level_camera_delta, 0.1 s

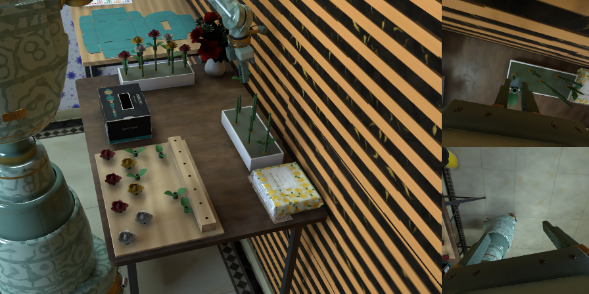R -632 757 746, 0 100 0, -83 0 -55, 110. L 106 852 1439, 16 99 5, 32 0 -95, 22. Base. Camera 1040, 2 62 78, 100 -4 0

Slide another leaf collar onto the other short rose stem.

R500500500 L498520499501501501478 B500500500
